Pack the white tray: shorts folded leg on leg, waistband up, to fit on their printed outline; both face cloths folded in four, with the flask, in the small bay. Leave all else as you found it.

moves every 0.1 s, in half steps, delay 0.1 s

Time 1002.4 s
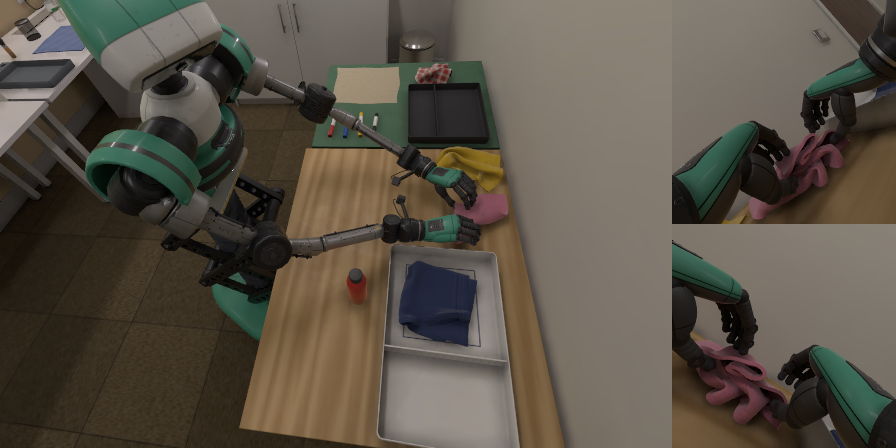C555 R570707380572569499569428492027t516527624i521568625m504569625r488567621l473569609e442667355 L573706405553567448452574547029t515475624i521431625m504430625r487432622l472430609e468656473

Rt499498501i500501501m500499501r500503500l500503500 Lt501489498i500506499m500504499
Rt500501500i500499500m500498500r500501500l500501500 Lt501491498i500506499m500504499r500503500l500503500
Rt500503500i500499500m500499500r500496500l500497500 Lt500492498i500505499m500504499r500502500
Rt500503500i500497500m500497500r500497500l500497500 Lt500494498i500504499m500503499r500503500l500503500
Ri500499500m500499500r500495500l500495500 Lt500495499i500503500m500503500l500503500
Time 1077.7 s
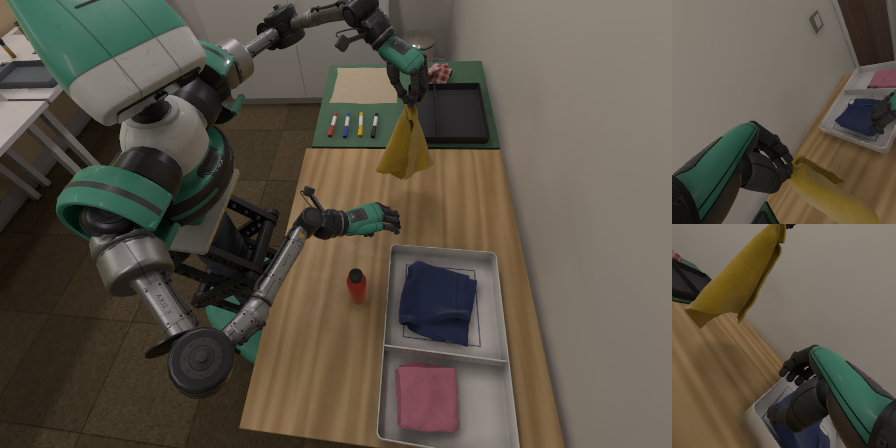C555 R510679371540591513586458528045t515517625i521576625m504576626r488577622l473579609e432633281 L531625426516598489422520559000t515457623i521443625m503444625r487449621l472447609e450613504

hold
hold
hold
hold
hold
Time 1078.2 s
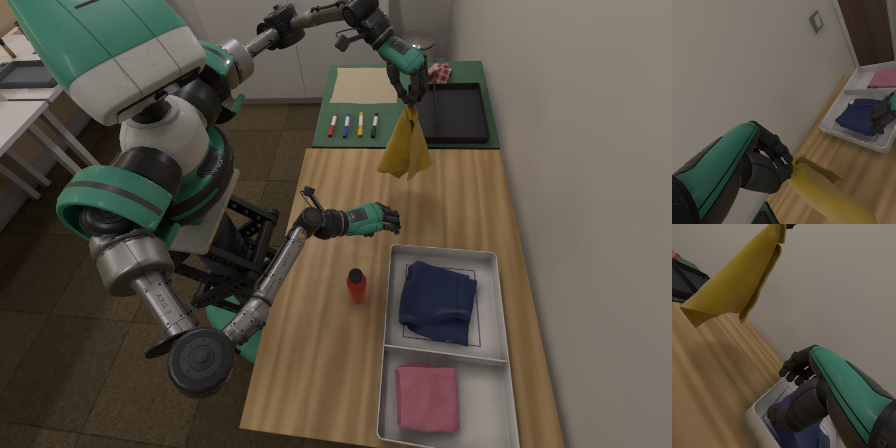C555 R510679371540591513586458528045t515517625i521576625m504576626r488577622l473579609e432633281 L531625426516598489422520559000t515457623i521443625m503444625r487449621l472447609e450613504

hold
hold
hold
hold
hold
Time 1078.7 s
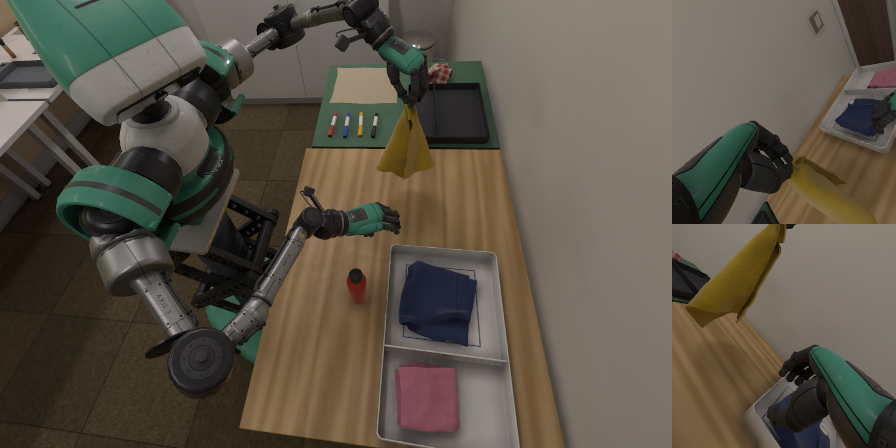C555 R510679371540591513586458528045t515517625i521576625m504576626r488577622l473579609e432633281 L531625426516598489422520559000t515457623i521443625m503444625r487449621l472447609e450613504

hold
hold
hold
hold
hold
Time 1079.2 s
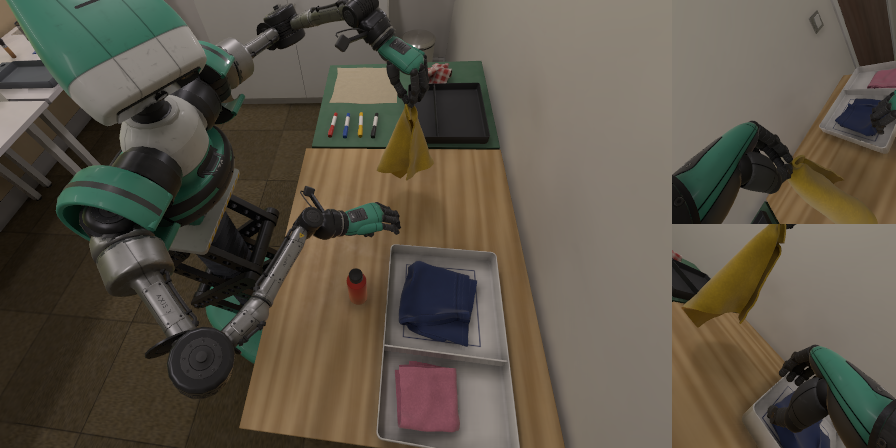C555 R510679371540591513586458528045t515517625i521576625m504576626r488577622l473579609e432633281 L531625426516598489422520559000t515457623i521443625m503444625r487449621l472447609e450613504

hold
hold
hold
hold
hold
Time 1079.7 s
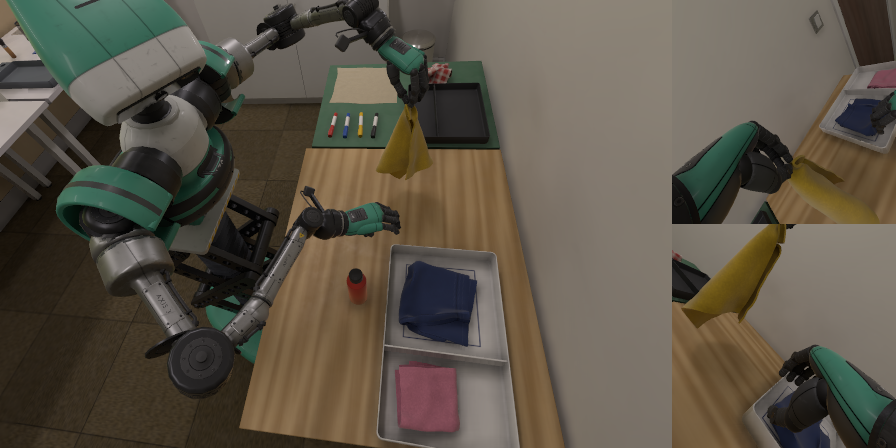C555 R510679371540591513586458528045t515517625i521576625m504576626r488577622l473579609e432633281 L531625426516598489422520559000t515457623i521443625m503444625r487449621l472447609e450613504

hold
hold
hold
hold
hold
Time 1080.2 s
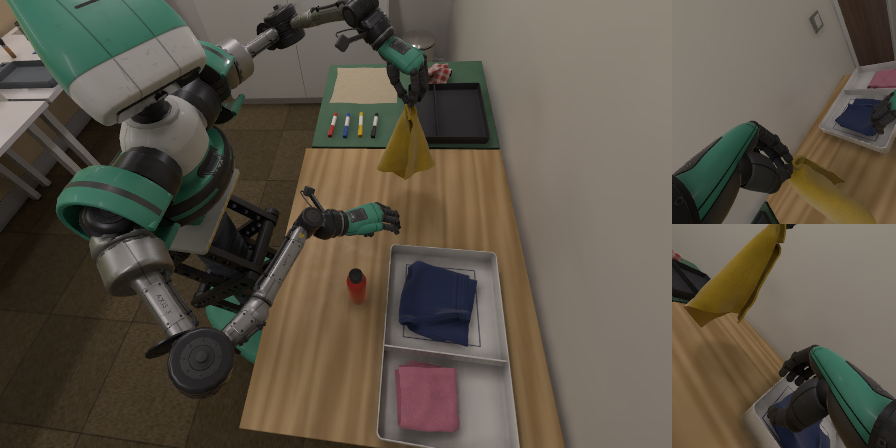C555 R510679371540591513586458528045t515517625i521576625m504576626r488577622l473579609e432633281 L531625426516598489422520559000t515457623i521443625m503444625r487449621l472447609e450613504

hold
R500498504506502499500t500501500
R503498508512504499500t500502500m500499500r500499500l500499500
R505500511514508498500i500499500e503510506
R506498513516510500500
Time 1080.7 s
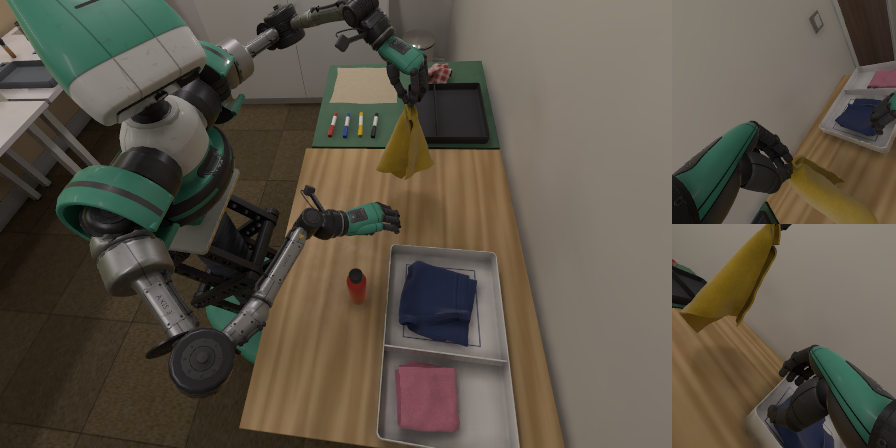C555 R510679372541590517587456524043t516518625i521576625m504576626r488576622l473578609e432634281 L531625426516598489422520559000t515457623i521443625m503444625r487449621l472447609e450613504

R506498515518510500500
R506498513518510500500m500499500r500499500l500499500 L500500500
R508498515520510500500i500499500
R508498517522512499500r500499500
R508498519522512499500t499501500i500499500m500499500
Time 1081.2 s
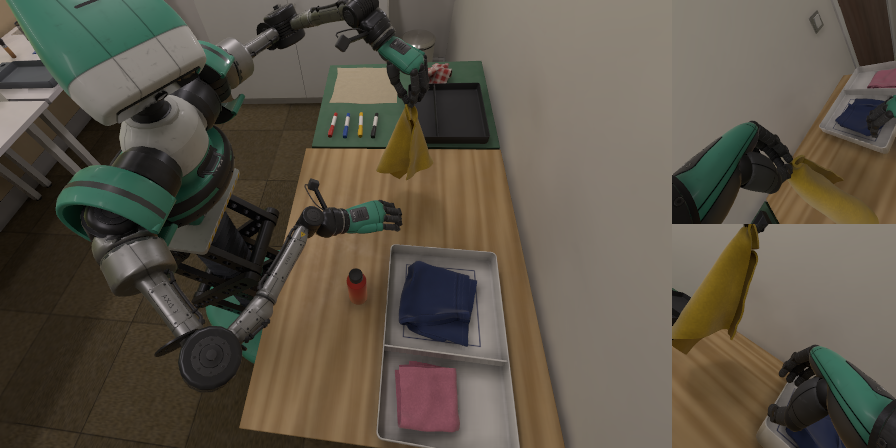C555 R512678377543585530588453506041t516518625i521575625m504575626r488575622l473577609e433640284 L531625426516598489422520559000t515457623i521443625m503444625r487449621l472447609e450613504

R508498519522512499500r500499500l500499500
R508498519524514499500t500501500i500499500
R506500519526514499500t500501500m500499500
R507500521526514499500i500499500e500528520
R509498521526514499500r500499500l500499500e503526522
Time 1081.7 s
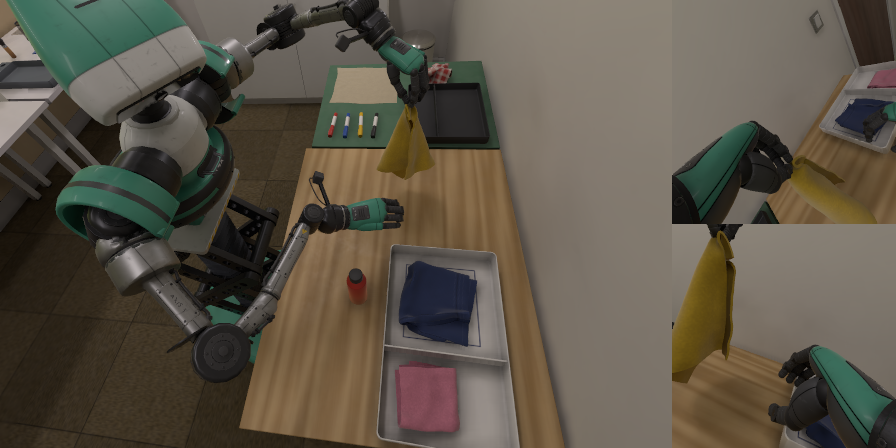C555 R515678383548577542588454485039t515520625i521574625m504573626r488574622l473576609e433648289 L531625426516598489422520559000t515457623i521443625m503444625r487449621l472447609e450613504

R509498523526514499500t500501500i500499500m500499500e501530524
R509500523528516499500r500499500l500499500e499534526
R509498523528516499500t500502500i500499500
R509498523528514499500t500501500r500499500l499499500
R509498523526514499500t500501500i500499500m500499500
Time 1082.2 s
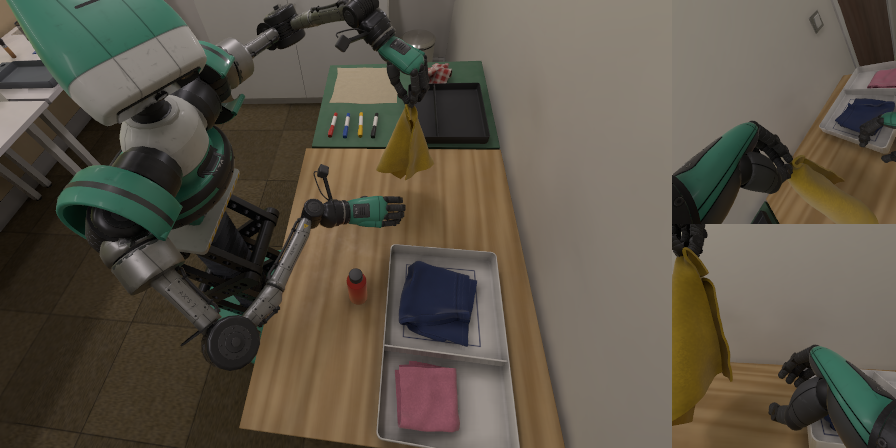C555 R518677390555564554584460462036t515521625i521572625m504572626r488573622l473575609e433656296 L531625426516598489422520559000t515457623i521443625m503444625r487449621l472447609e450613504

R509500523526516499500t500501500l500499500
R509500521526516499500i500499500l500499500
R507500523528514499500r500499500
R509500523526514499500t500501500i500499500m500499500l500499500e500522536
R509498523526514501500i500501500r500499500l500499500
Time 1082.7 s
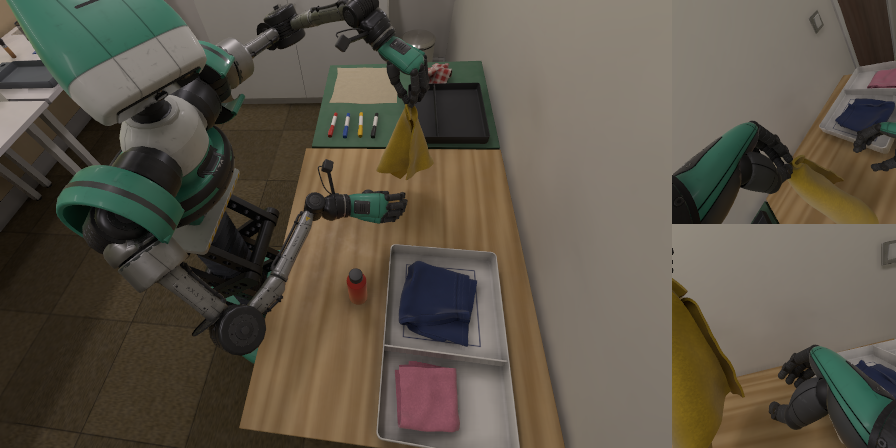C555 R520677395562551559578470445034t515522625i521571625m504572626r488572622l472574609e432663304 L531625426516598489422520559000t515457623i521443625m503444625r487449621l472447609e450613504

R507498521524514499500t500501500i500499500
R506500519524514499500t500501500i500500501r500499500l500499500
R506500519524512499500i500498500m500499500
R507500521522512499500t500502500i500498500r500499500l500499500
R506500519520512500500m500499500l500499500
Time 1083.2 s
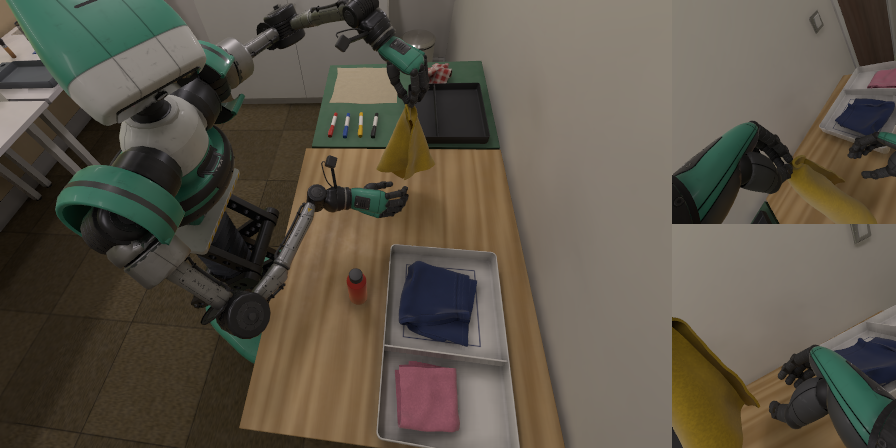C555 R522676401569537561570484430032t515523625i521570626m504570625r488571622l472573609e431669314 L531625426516598489422520559000t515457623i521443625m503444625r487449621l472447609e450613504

R506498517518510500500r500499500l500499500e502510532
R506498515518510500500m500499500e503506528
R504498516516510500500i500499500m500499500l500499500
R504500514516508500500
R503500512512506501500
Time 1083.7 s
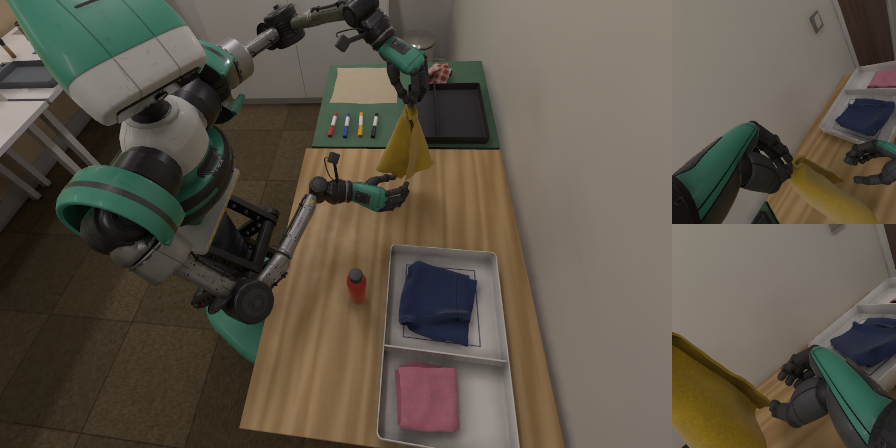C555 R524676406576526560563497422029t515524625i521568626m504569625r488570622l472571609e431672324 L531625426516598489422520559000t515457623i521443625m503444625r487449621l472447609e450613504

R501500508508504499500
hold
hold
hold
hold
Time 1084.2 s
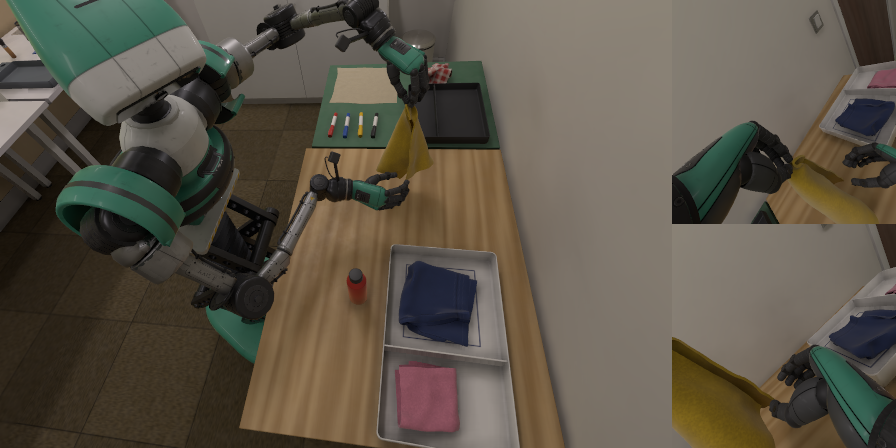C555 R525676407577524559561500421029t515524625i521568626m504569625r488570622l472571609e431673326 L531625426516598489422520559000t515457623i521443625m503444625r487449621l472447609e450613504

hold
hold
hold
hold
hold
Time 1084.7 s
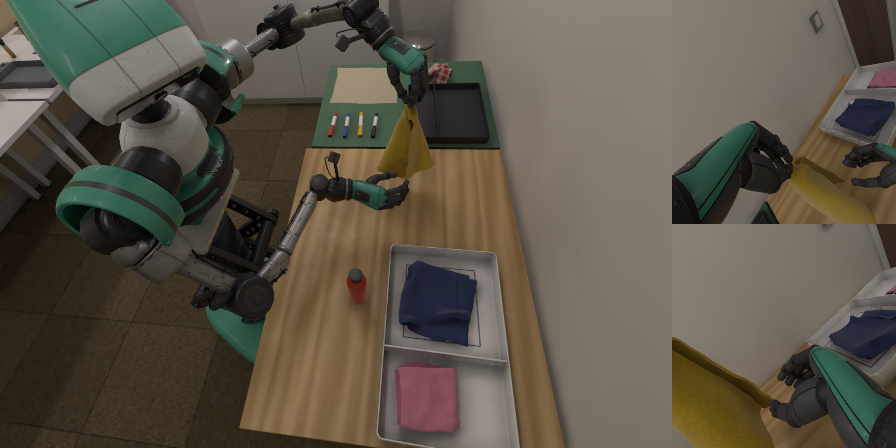C555 R525676407577524559561500421029t515524625i521568626m504569625r488570622l472571609e431673326 L531625426516598489422520559000t515457623i521443625m503444625r487449621l472447609e450613504

hold
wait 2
R502500504
R505500507i500501500m500501500l500501500
R508498513
R508500513t500499500r500501500
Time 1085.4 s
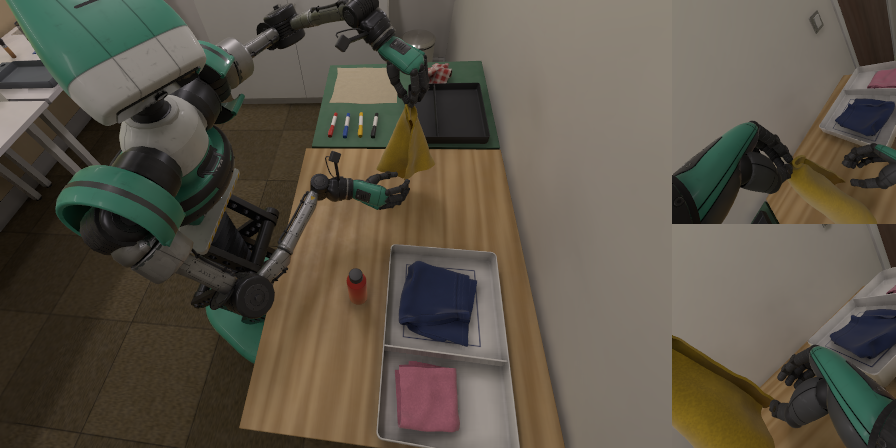C555 R525676407577524559561500421029t515524625i521568626m504569625r488570622l472571609e431672327 L531625426516598489422520559000t515457623i521443625m503444625r487449621l472447609e450613504

R508500513i500501500
R510502513
R510502513
R512502513
R512502513
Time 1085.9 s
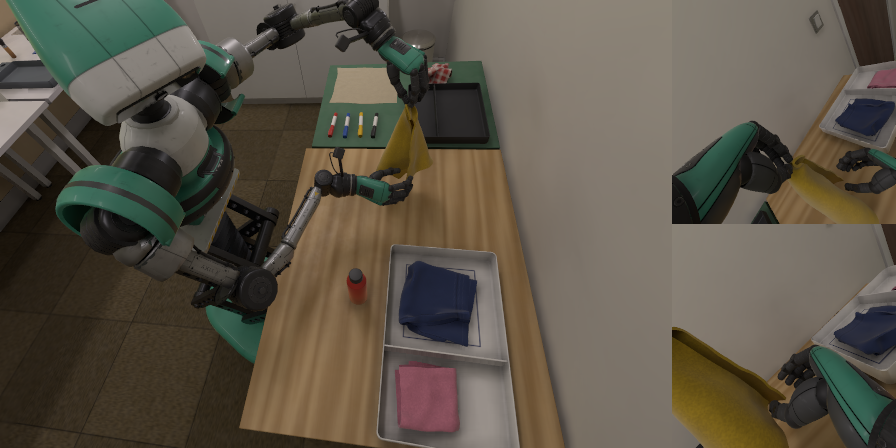C555 R528676411577524559561500421031t515524625i521570626m504570625r488571622l473572609e433672331 L531625426516598489422520559000t515457623i521443625m503444625r487449621l472447609e450613504

R513502510
R513502509
R513502509
R511502507
R509502507
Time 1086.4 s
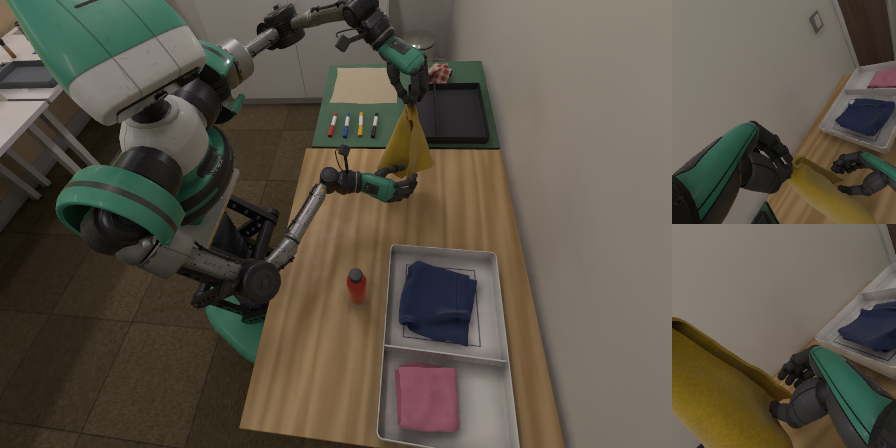C555 R532677414577524559561500421031t515524625i521570626m504570625r488571622l473572609e435671335 L531625426516598489422520559000t515457623i521443625m503444625r487449621l472447609e450613504

Re508494503
hold
hold
hold
hold
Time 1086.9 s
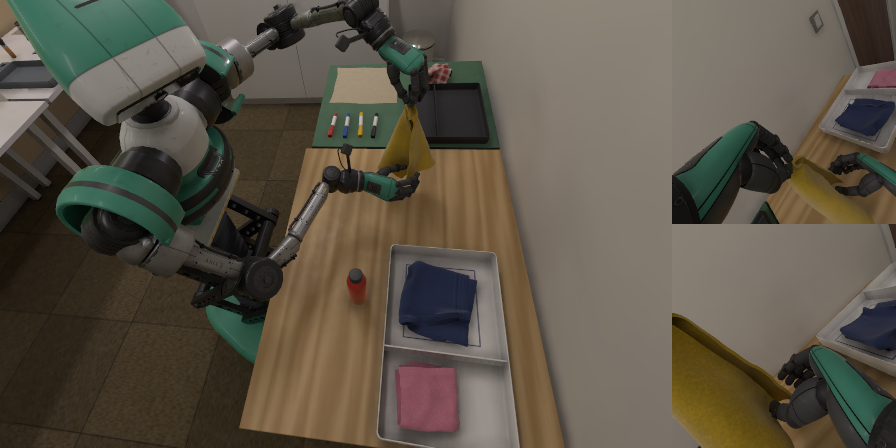C555 R533677415577524559561500421031t515524625i521570626m504570625r488571622l473572609e436670335 L531625426516598489422520559000t515457623i521443625m503444625r487449621l472447609e450613504

hold
hold
hold
hold
hold
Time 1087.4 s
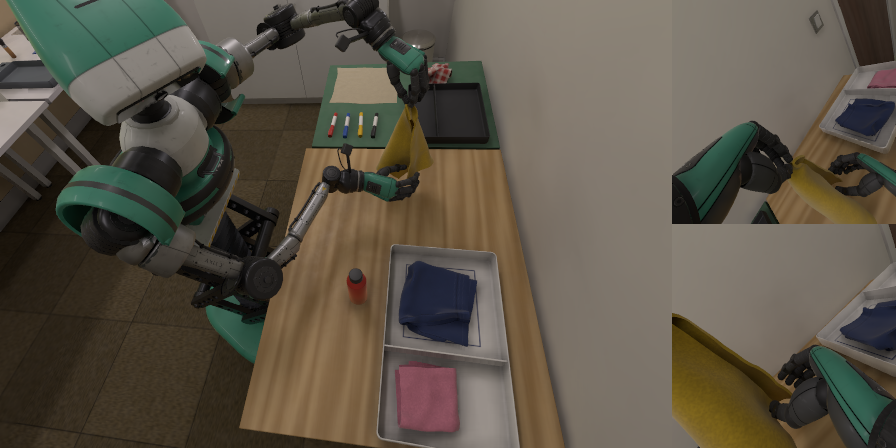C555 R532677415577524559561500421031t515524625i521570626m504570625r488571622l473572609e436670335 L531625426516598488422520559000t515457623i521443625m503444625r487449621l472447609e450613504

hold
hold
hold
hold
hold
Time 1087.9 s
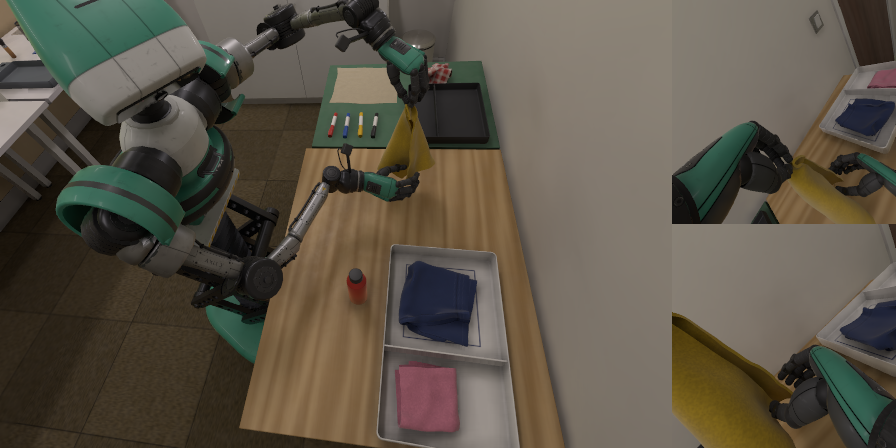C555 R532677415577524559561500421031t515524625i521570626m504570625r488571622l473572609e436670335 L531625426516598488422520559000t515457623i521443625m503444625r487449621l472447609e450613504

hold
hold
hold
hold
hold
hold
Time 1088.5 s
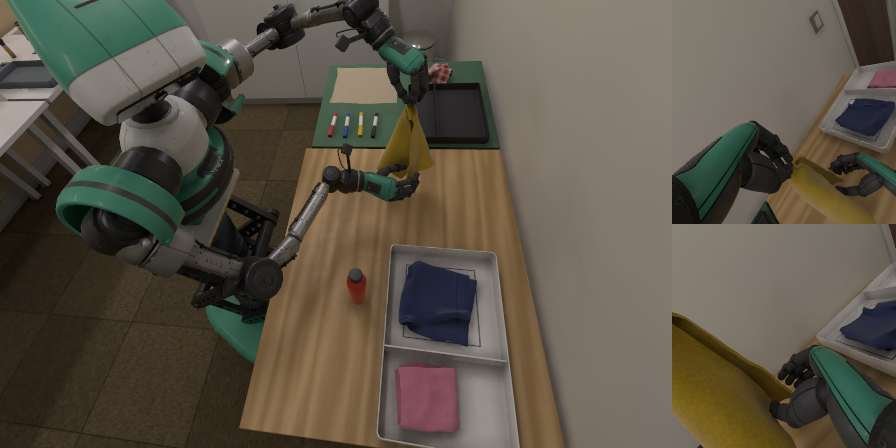C555 R532677415577524559561500421031t515524625i521570626m504570625r488571622l473572609e436670335 L531625426516598488422520559000t515457623i521443625m503444625r487449621l472447609e450613504

hold
hold
hold
hold
Rt500504499i500498499m500499499r500495500l500495500
Rt500508498i500496499m500498499r500493500l500494500
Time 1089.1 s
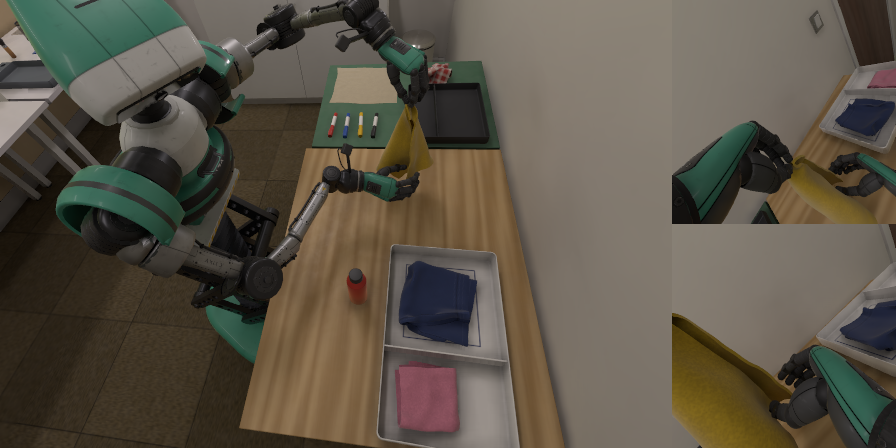C555 R532677415577524559561500421031t515524625i521570626m504570625r488571622l473572609e436670335 L531625426516598488422520559000t515457623i521443625m503444625r487449621l472447609e450613504

R502500500t500504500i500496500m500496500r500497500l500497500
Rt500503499i500499500m500499500r500498500l500498500
R502498502t500506499i500497500m500499500r500498500l500498500
Rt500499500i500501500r500499500l500499500
Rt500502500i500498500m500499500r500499500l500499500
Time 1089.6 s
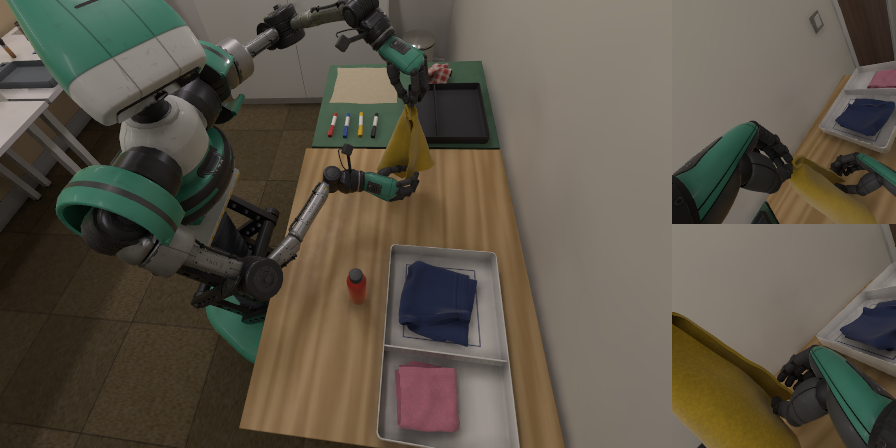C555 R533677415577524559561500421019t515532623i521565625m504567625r488564622l472566609e436670336 L531625426516598489422520559000t515457623i521443625m503444625r487449621l472447609e450613504

Rt500497501i500500501
Ri500501500m500501500r500498500l500498500
Rt500504499i500498499m500499500r500497500l500497500
Rt500500501i500498500m500497501r499500500l500501500
Rt500503499i500497500m500499500l500501500
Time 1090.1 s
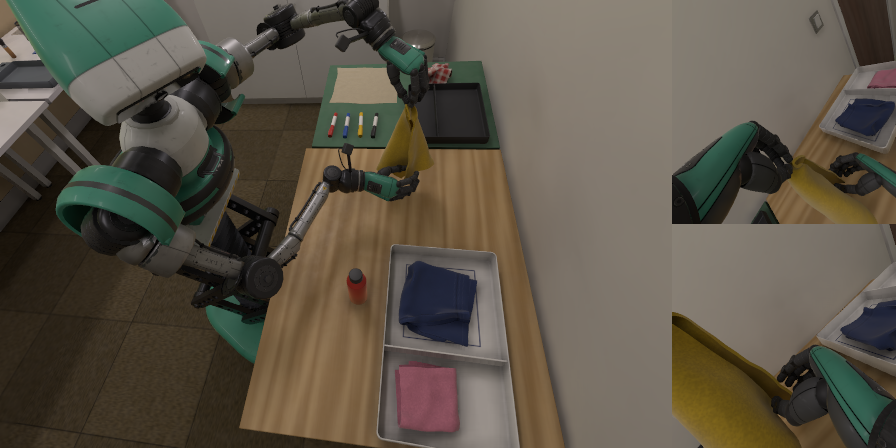C555 R533677415577524559561500421018t515532624i521564625m504566625r488562622l473564609e436670336 L531625426516598489422520559000t515457623i521443625m503444625r487449621l472447609e450613504

Rt500507498i500495499m500499499r500502500l500502500
Rt500499500i500499500m500499500
Ri500501500m500501500r500498500l500498500
R502498500t500499500i500501500m500500501
Rt500499501i500500501m500499500
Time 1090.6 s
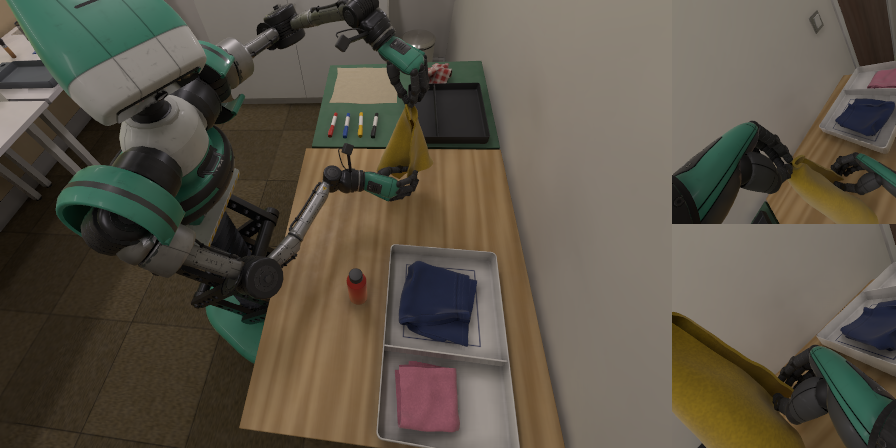C555 R533677415577524559561500421016t515532624i521562625m504565625r487563622l473565609e436670336 L531625426516598489422520559000t515457623i521443625m503444625r487449621l472447609e450613504

Ri500501500m500499500
Rt500505499i500497499m500498499
Rt500499500i500499500m500499500
Rt500503499i500498500m500499500r500496500l500496500
Rt500498501i500501501r500498500l500498500
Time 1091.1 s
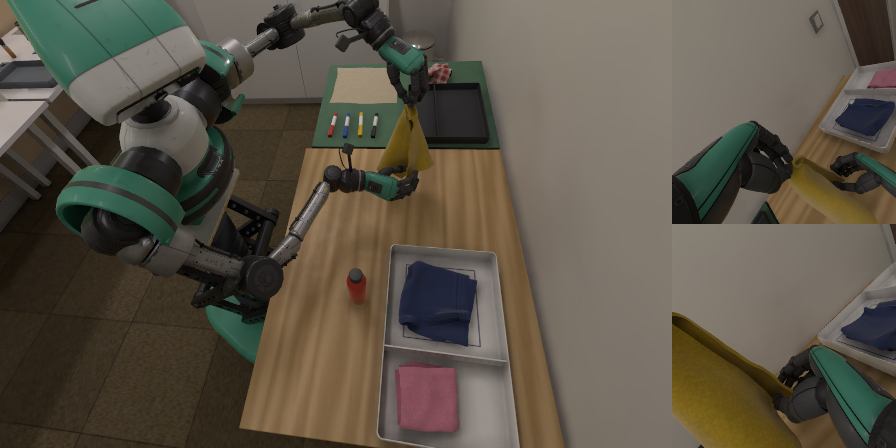C555 R533677415577524559561500421013t515534624i521561625m504563625r487561622l473563609e436670336 L531625426516598489422520559000t515457623i521443625m503444625r487449621l472447609e450613504

R500500502t500498500r500498500l500498500
Rt500503499i500498499m500499499r500498500l500498500
Rt500500501i500498500m500499500r500501500l500501500
Rt500499500i500499500m500501500r500499500l500499500
Rt500503499i500498499m500499500r500499500l500499500
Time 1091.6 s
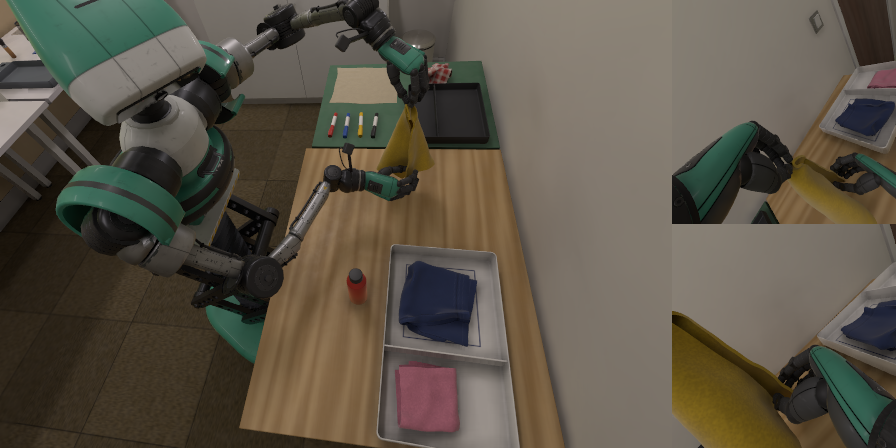C555 R533677415577524559561500421011t515534624i521560625m504562625r487559622l473561609e436670336 L531625426516598488422520559000t515457623i521443625m503444625r487449621l472447609e450613504

Rt500501500i500499500m500499500r500501500l500501500
Rm500501500r500499500l500499500
Rt500504499i500498500m500501500
Rt501511496i500494498m500498499r500497500l500497500
Rt501512496i500494498m500496499
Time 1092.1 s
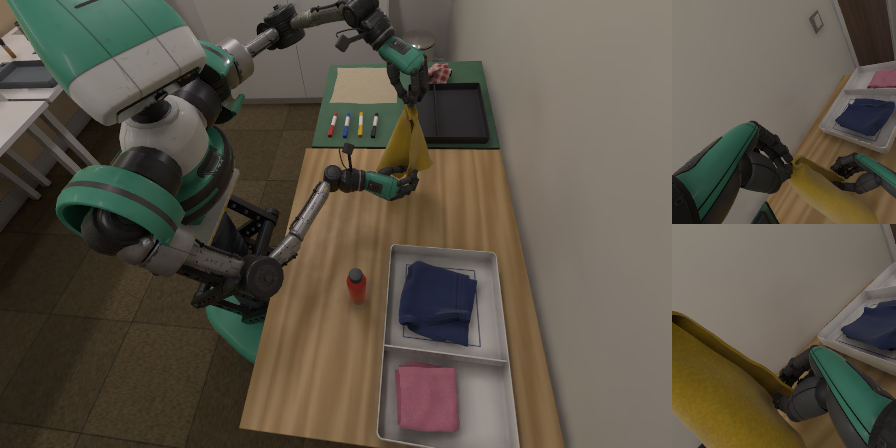C555 R533677415577524559561500421008t515537623i521557625m504563625r487557622l473559610e436670336 L531625426516598488422520559000t515457623i521443625m503444625r487449621l472447609e450613504

hold
hold
Ri499495499
R500498500m500499500r500499500l500499500
Rt501508497
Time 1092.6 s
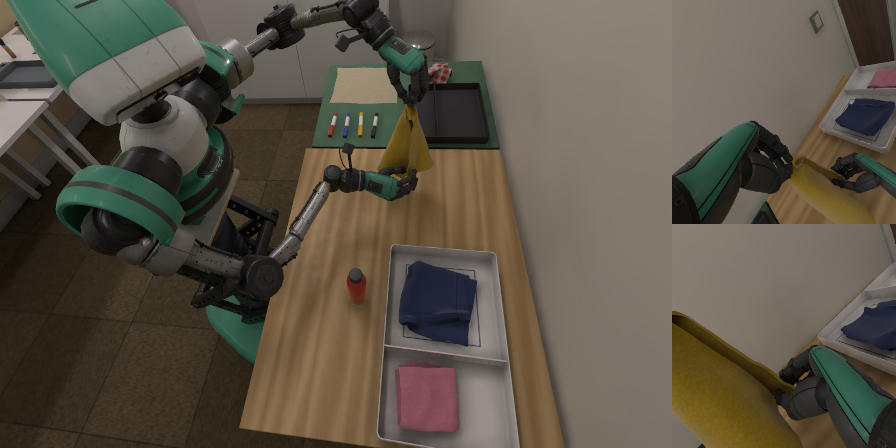C555 R533677415577524559561500421002t516541622i521556625m504559624r487556622l473558610e436670336 L531625426516598489422520559000t515457623i521443625m503444625r487449621l472447609e450613504

R502498500i500494498
Rm500499500r500499500l500499500
hold
hold
Rm500499500
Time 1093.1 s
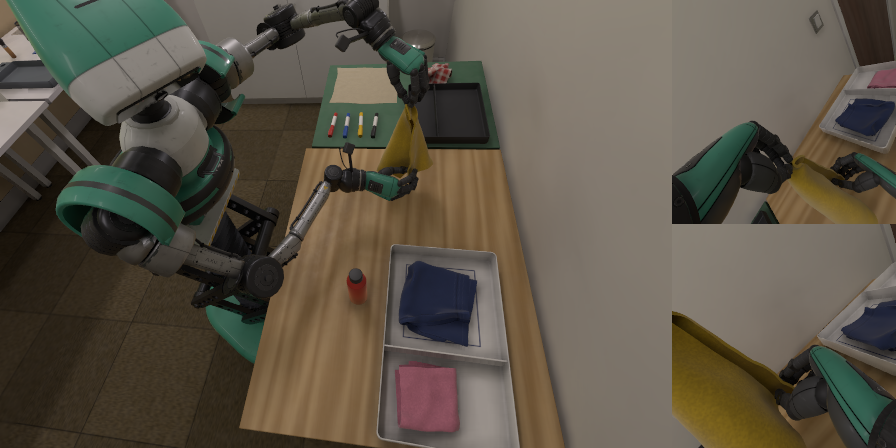C555 R534677415577524559561500421001t515541622i521556625m504558624r487554622l473556610e436669336 L531625426516598488422520559000t515457623i521443625m503444625r487449621l472447609e450613504

hold
hold
Rt501509497
hold
hold
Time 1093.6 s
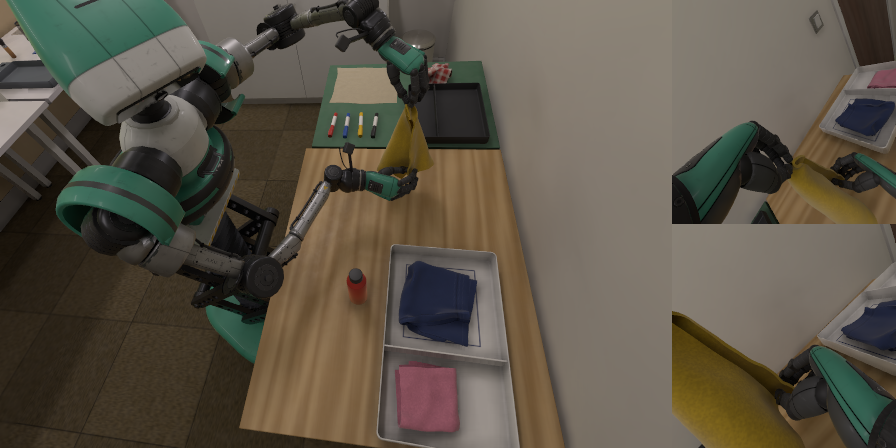C555 R534677415577524559561500421001t515541622i521556625m504558624r487554622l473556610e436669336 L531625426516598488422520559000t515457623i521443625m503444625r487449621l472447609e450613504

Rm500499500r500499500l500499500
hold
hold
Ri499493498
hold
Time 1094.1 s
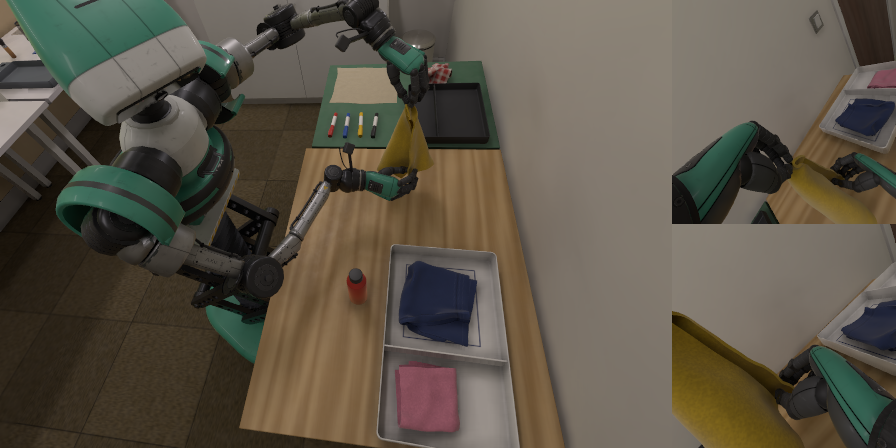C555 R534677415577524559561500421001t515541622i521556625m504558624r487553622l473555610e436670336 L531625426516598488422520559000t515457623i521443625m503444625r487449621l472447609e450613504

L500498500498498500500
R497496494494498501500m500498500 L498500502
R495490491488494503500t501510497 L499500506496498502500
R494486487484492504500 L499500508496498502500
R496486484482492504500i500493497m500499499r500499500l500499500 L499500510496498502500
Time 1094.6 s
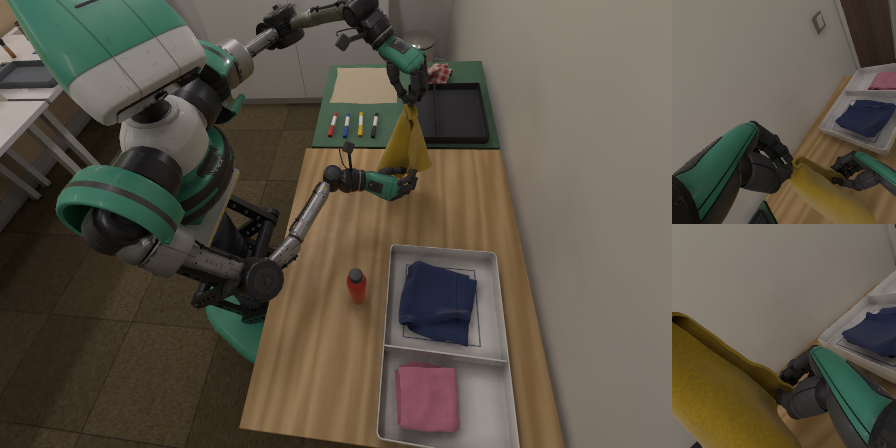C555 R533676414575528560563496423000t515541623i520556625m504557625r487553622l473555610e436669334 L531625426515598487421520558000t515457623i521443625m503444625r487449621l472447609e450613505

R496486482478490503500t501510496i500492497m500498499 L499502512495498505500
R494484483478490503500 L500502514495496505500
R494482481476488505500r500499500e514482462 L500502514495496505500
R493482479474488505500e516478462 L497502512495496505500
R493480479474488505500e514476464 L498502514493496505500
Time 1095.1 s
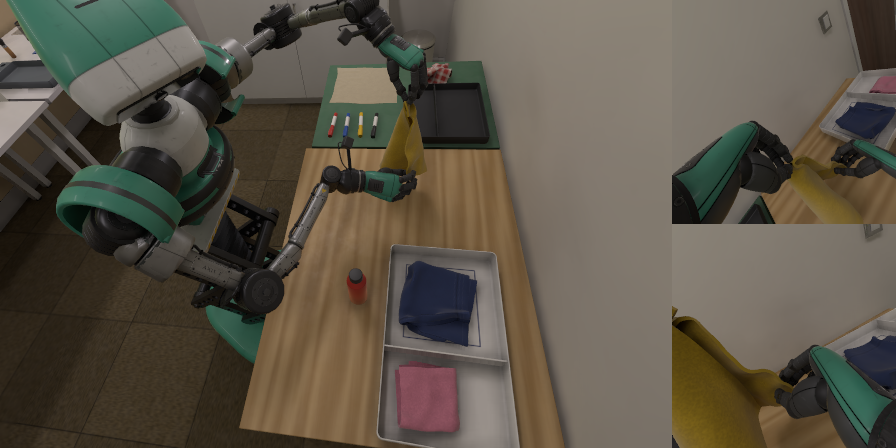C555 R531672408567545559571483432000t515541623i521556625m504556624r487552622l473554609e439665324 L530626430512598482418520554000t515457623i521443625m503444625r487449621l472447609e447614507

R494480481474488505500e512476466 L498502514493496505500
R494480481474488505500e514476468 L498502514493496505500
R494480481474488505500e515474470 L500504514495496505500
R494478481474488505500 L500504514495496505500
R494476483474488503500 L498502514493496505500
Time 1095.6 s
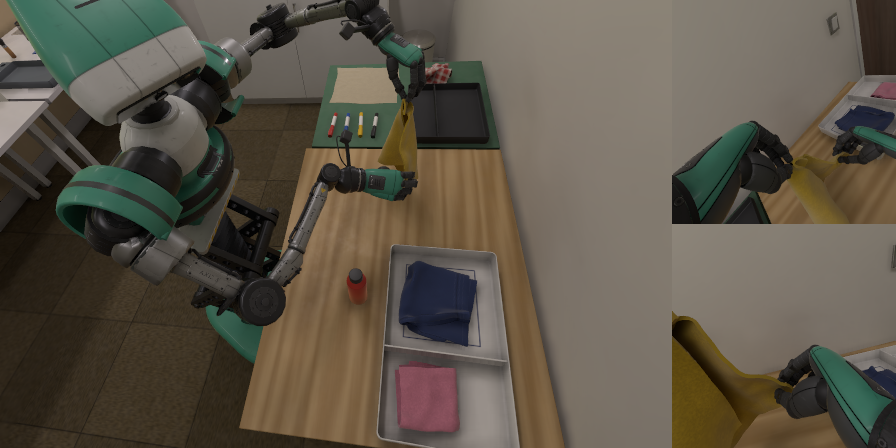C555 R529667403559561553579472446000t516541623i521556625m504556624r487551622l473554609e443659316 L530627434508597476416520550000t515457623i521443625m503444625r487449621l472447609e444614509

R492478485474488505500 L497504512493496505500
R492478487476488505500 L497502512495498505500
R495478489478490505500 L497504512495498505500
R495476491478490505500 L497506510495496505500
R493472491476490505500 L497508510495496505500
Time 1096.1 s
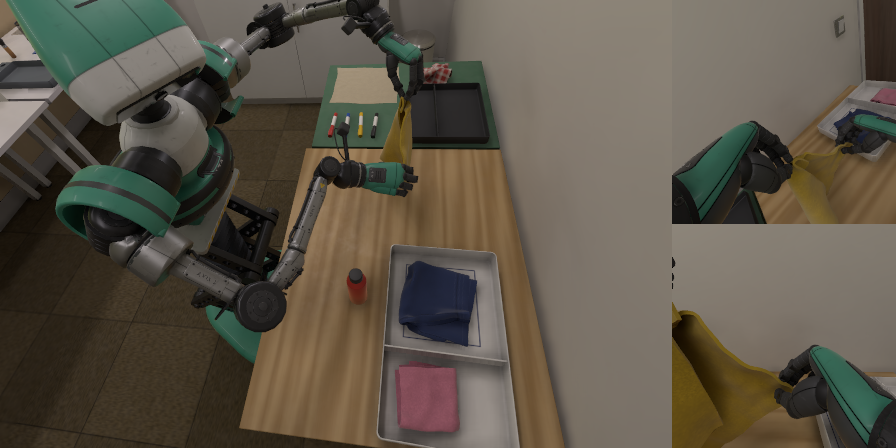C555 R527663400551573545585465459000t516541623i521556625m504556624r487551622l473554609e445653312 L529628436505596471414519547000t514457623i521443625m503444625r487449621l472447609e442614510

R493470489476490505500e516462486 L497508510493498505500
R493468489476488505500e517460488 L497508510492498503500
R493466491476488505500e517462490 L497510510494498503500
R491466493476490503500e515466494 L495512509495498505500
R493466493476490503500e516466496 L495512509493496505500
